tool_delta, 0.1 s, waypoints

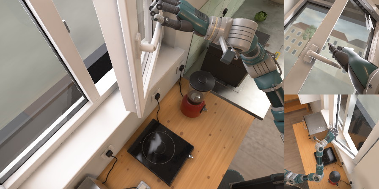R 20 344 417, -87 47 16, -43 -88 22, 0, tips 64 96 80, 23 80 105, 5 84 111, -13 78 106, -32 69 91. Camera 1248, -5 86 51, 100 5 0

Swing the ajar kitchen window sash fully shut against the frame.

R496488518499500502500t500500500i500501500m500501501
